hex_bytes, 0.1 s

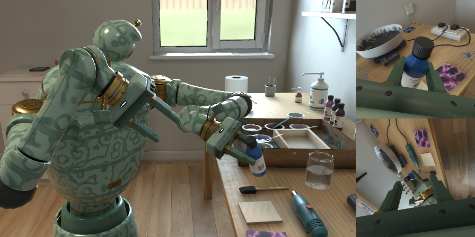R -32 249 696, 73 66 17, -68 71 18, 56. L 200 375 828, 80 30 -52, -60 45 -66, 40. Camera 566, 0 31 95, 100 1 0

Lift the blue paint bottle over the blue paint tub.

7957898767777F297783883A8757677C981B87CB22
